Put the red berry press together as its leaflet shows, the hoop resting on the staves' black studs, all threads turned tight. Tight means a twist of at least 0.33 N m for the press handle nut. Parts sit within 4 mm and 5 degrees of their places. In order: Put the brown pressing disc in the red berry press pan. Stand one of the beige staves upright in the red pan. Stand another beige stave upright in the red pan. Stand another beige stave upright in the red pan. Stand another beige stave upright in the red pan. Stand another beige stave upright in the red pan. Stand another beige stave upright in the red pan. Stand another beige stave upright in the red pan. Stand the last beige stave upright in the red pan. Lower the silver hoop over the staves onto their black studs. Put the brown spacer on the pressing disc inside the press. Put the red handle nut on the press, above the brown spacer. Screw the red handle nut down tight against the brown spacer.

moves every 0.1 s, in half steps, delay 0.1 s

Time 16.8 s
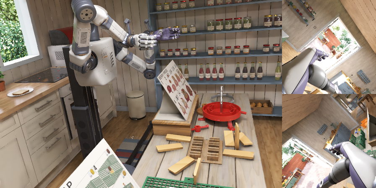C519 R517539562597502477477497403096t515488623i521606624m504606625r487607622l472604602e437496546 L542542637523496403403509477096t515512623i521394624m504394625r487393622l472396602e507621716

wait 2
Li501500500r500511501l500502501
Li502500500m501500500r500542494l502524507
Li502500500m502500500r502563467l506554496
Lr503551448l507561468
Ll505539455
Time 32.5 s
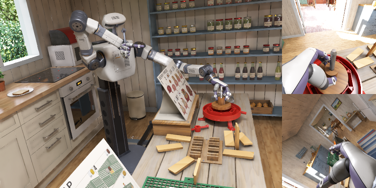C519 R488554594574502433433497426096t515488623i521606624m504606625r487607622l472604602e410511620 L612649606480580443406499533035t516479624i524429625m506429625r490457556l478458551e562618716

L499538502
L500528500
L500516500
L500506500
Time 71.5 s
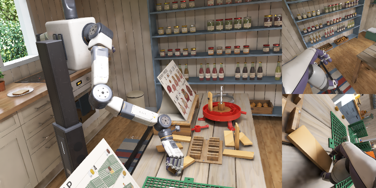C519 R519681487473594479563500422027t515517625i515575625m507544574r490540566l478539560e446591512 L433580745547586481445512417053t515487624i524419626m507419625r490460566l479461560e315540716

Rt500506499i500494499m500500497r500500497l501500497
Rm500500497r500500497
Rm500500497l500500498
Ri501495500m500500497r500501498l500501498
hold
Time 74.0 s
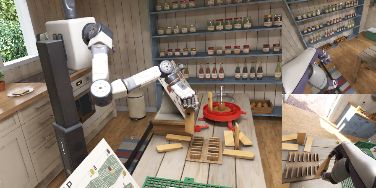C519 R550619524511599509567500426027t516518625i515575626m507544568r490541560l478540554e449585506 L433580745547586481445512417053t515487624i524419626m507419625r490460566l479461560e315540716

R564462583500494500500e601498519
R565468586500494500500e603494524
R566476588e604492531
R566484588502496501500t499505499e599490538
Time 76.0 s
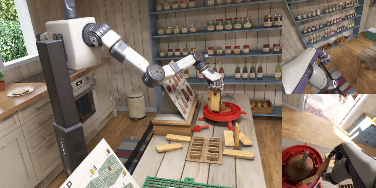C519 R600626592509599510575500434027t515518624i515575626m507544568r490541560l478540554e509585553 L433580745547586481445512417053t515487624i524419626m507419625r490460566l479461560e315540716

hold
R500500500
hold
Re508488488
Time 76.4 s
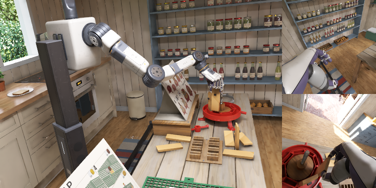C519 R600627591509599510575500434027t515518624i515575626m507544568r490541560l478540554e509585553 L433580745547586481445512417053t515487624i524419626m507419625r490460566l479461560e315540716

Re515474478
Re519468474
Rt501505500i500494499e515472480
hold
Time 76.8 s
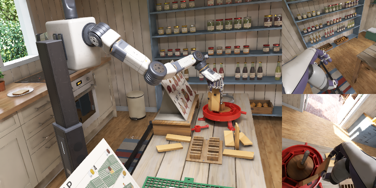C519 R600627591510599510575499434027t515518624i515575626m507544568r490541560l478540554e511581550 L433580745547586481445512417053t515487624i524419626m507419625r490460566l479461560e315539716

hold
hold
Rt501508499i501493499
R502502501t501510499i502491499m500501498r500501498l500501499
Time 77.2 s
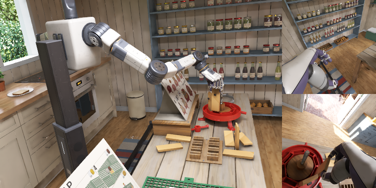C519 R600627592510599510575500434027t515517625i514574625m507544568r490541560l478540554e512579548 L433580745547586481445512417053t515487624i524419626m507419625r490460566l479461560e315539716

R503506503m500500497l500501498
R505508504500502500500t500511498i501490498m500500497r500501497
R505508504t500510498m500500497l500501498
R505508504m500501498
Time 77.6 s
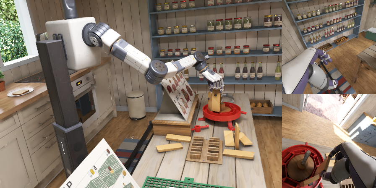C519 R601628592509599511575500434026t516518625i515574625m507544565r490542557l478541552e513580550 L433580745547586481445512417053t515487624i524419626m507419625r490460566l479461560e315539716

R505508504498502499500
R504508501
R502510501
R500510500
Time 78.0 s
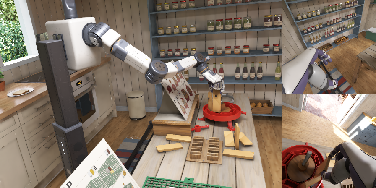C519 R602630592510599510574499433027t515518624i515574625m507545563r490543557l478542551e513580552 L433580745547586481445512417053t515487624i524419626m507419625r490460566l479461560e315539716

R498510499
R499510497
R499510497
R499510497
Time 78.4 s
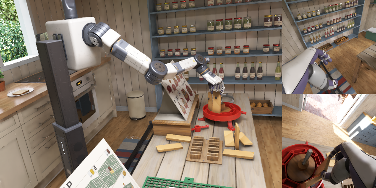C519 R601632592510599510574499433026t515518624i515574625m507545563r490543557l478542551e512581552 L433580745547586481445512417053t515487624i524419626m507419625r490460566l479461560e315539716

R500500500
hold
hold
hold
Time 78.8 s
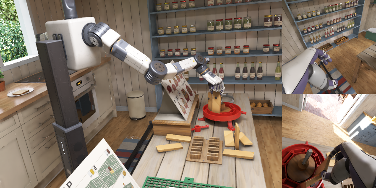C519 R601632592510599510574499433026t516518624i515574625m507545563r490543557l478542551e512581552 L433580745547586481445512417053t515487624i524419626m507419625r490460566l479461560e315539716

hold
hold
hold
R500496500
R500494500
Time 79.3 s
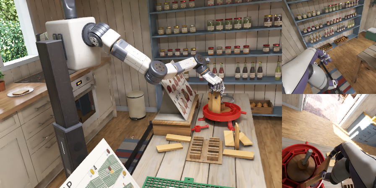C519 R601632592510599510574499433026t516518624i515574625m507545563r490543557l478542551e512581552 L433580745547586481445512417053t515487624i524419626m507419625r490460566l479461560e315539716

R500492500
R500490500
hold
hold
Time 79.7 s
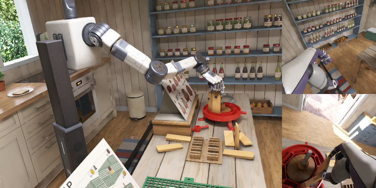C519 R601630592510599510574499433026t515518624i515574625m507545563r490543557l478542551e513581552 L433580745547586481445512417053t515487624i524419626m507419625r490460566l479461560e315539716

hold
hold
hold
hold
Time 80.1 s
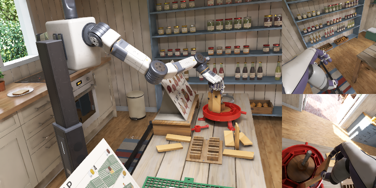C519 R601630592510599510574499433026t515518624i515574625m507545563r490543557l478542551e513581552 L433580745547586481445512417053t515487624i524419626m507419625r490460566l479461560e315539716

R499496502502498501500
R499494502502496501500
R500498500500496500500
R500506500
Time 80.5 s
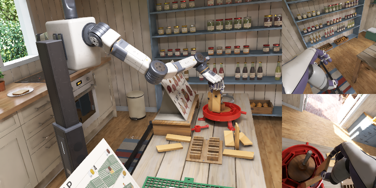C519 R601629593509599511575500434026t515518624i515574625m507545563r490543557l478542551e513580551 L433580745547586481445512417053t515487624i524419626m507419625r490460566l479461560e315539716

R500510500
R500510500
R498510499
R499510497
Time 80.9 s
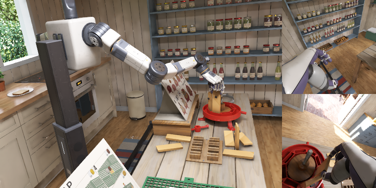C519 R601631593509599510576500435026t515518624i515574625m507545563r490543557l478542551e512581551 L433580745547586481445512417053t515487624i524419626m507419625r490460566l479461560e315539716

R499510497
R497512497
R500500500
hold
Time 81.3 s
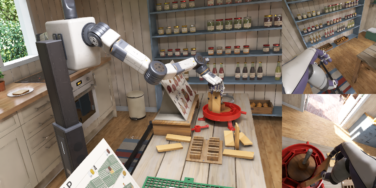C519 R601632592510599511576500435026t516518624i515574625m507545563r490543557l478542551e512581551 L433580745547586481445512417053t515487624i524419626m507419625r490460566l479461560e315539716

hold
hold
hold
hold
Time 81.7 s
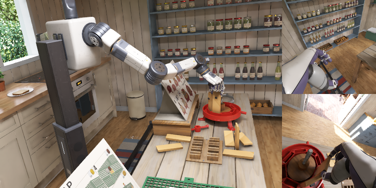C519 R601632592509599510576500435026t516518624i515574625m507545563r490543557l478542551e512581551 L433580745547586481445512417053t515487624i524419626m507419625r490460566l479461560e315539716

R500496500
R500494500t499510499i502489499r499501499
R500490500
R500490500
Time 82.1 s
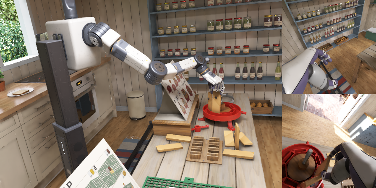C519 R601631592509599510576500435026t515518624i515574625m507545563r490543556l478542551e512581551 L433580745547586481445512417053t515487624i524419626m507419625r490460566l479461560e315539716

hold
hold
hold
hold
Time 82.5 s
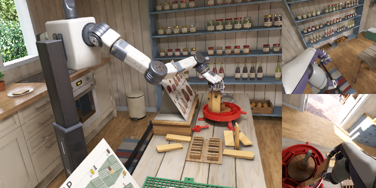C519 R601630592509599510576500435027t514518624i516574626m507545563r489543556l478542551e512581551 L433580745547586481445512417053t515487624i524419626m507419625r490460566l479461560e315539716

Rt502510499i500490498
hold
hold
hold
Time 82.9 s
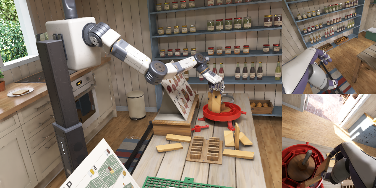C519 R601630592509599510576500435027t515517625i515574626m507545563r489543556l478542551e512581551 L433580745547586481445512417053t515487624i524419626m507419625r490460566l479461560e315539716

hold
R502496501
R502492501502502501500
R502496501
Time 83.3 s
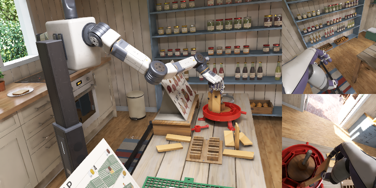C519 R601630592509599510576500435027t515517625i515574625m507545563r489543556l478542551e512581551 L433580745547586481445512417053t515487624i524419626m507419625r490460566l479461560e315539716

R500504500
R500508500
R500510500
R500510500
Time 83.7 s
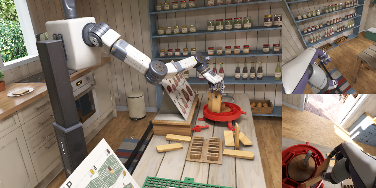C519 R602630592509599511575500434027t515517625i515574625m507545563r489543556l478542551e512581552 L433580745547586481445512417053t515487624i524419626m507419625r490460566l479461560e315539716

R498510499
R497510497
R500500500
hold
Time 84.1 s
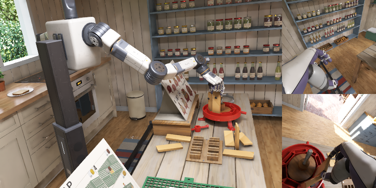C519 R601632592509599511575500434027t515517625i515574625m507545563r489543556l478542551e512581552 L433580745547586481445512417053t515487624i524419626m507419625r490460566l479461560e315539716

hold
R500500500
hold
hold
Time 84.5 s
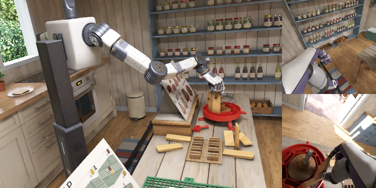C519 R602632593509599511575500434027t515517625i515574625m507545563r489543556l478542551e512581552 L433580745547586481445512417053t515487624i524419626m507419625r490460566l479461560e315539716

hold
R500496500
R500492500
R500490500
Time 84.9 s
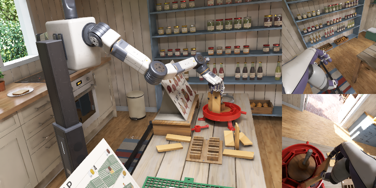C519 R601632592509599511575500434027t516517625i515574625m507545563r489543556l478542551e512581552 L433580745547586481445512417053t515487624i524419626m507419625r490460566l479461560e315539716

R500492500
R500494500
hold
hold
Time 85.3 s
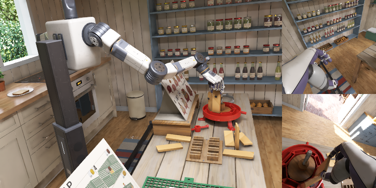C519 R601630592509599511575500434027t516517625i515574625m507545563r489543556l478542551e512581551 L433580745547586481445512417053t515487624i524419626m507419625r490460566l479461560e315539716

hold
R500498500
R500496500
R501498498
R501504498
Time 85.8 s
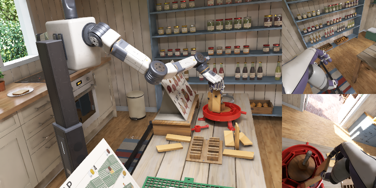C519 R601630592509599511575500434027t516517625i515574625m507545563r489543556l478542551e512581551 L433580745547586481445512417053t515487624i524419626m507419625r490460566l479461560e315539716

R500508500499500502500
R500510500
R500510500
R498510499
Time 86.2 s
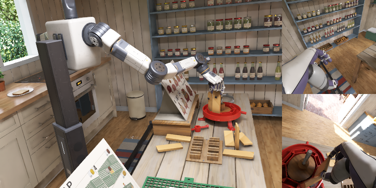C519 R602631592508599511575501434027t516517625i515574625m507545563r489543556l478542551e512581552 L433580745547586481445512417053t515487624i524419626m507419625r490460566l479461560e315539716

R498508499
R500500500
hold
Rt499511498
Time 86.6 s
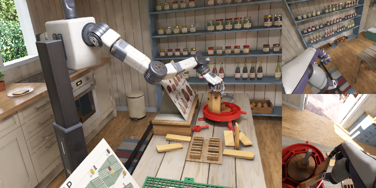C519 R601632592508599511575501434027t516517625i515574625m507545563r489543556l478542551e512581552 L433580745547586481445512417053t515487624i524419626m507419625r490460566l479461560e315539716

hold
hold
hold
R500496500
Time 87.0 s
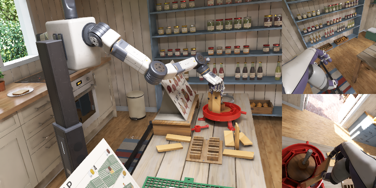C519 R601632592508599511575501434027t514518624i515574625m507545563r489543556l478542551e512581552 L433580745547586481445512417053t515487624i524419626m507419625r490460566l479461560e315539716

R500492500
R500490500
R500492500
R500494500
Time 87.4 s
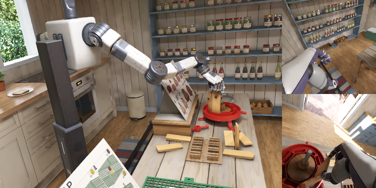C519 R601631592508599511575501434027t514518624i515574625m507545563r489543556l478542551e512581552 L433580745547586481445512417053t515487624i524419626m507419625r490460566l479461560e315539716

Rt501510498
hold
hold
R500498500
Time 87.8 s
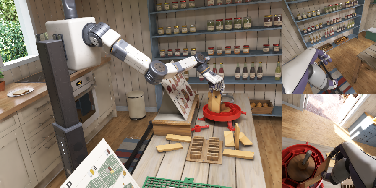C519 R601630592508599511575501434027t514518624i515574625m507545563r489543556l478542551e512581552 L433580745547586481445512417053t515487624i524419626m507419625r490460566l479461560e315539716

R501494503501502498500
hold
R499502504498502499500t502510499
R499508502
